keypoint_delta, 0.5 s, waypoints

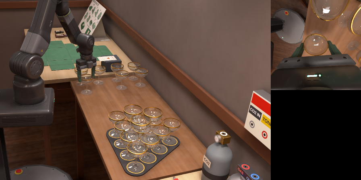R -236 812 1720, 0 100 0, 74 0 67, 81. Base. Camera 908, 3 45 89, 100 -6 0

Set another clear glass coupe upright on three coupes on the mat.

R510471488502499504498499495 B500500500
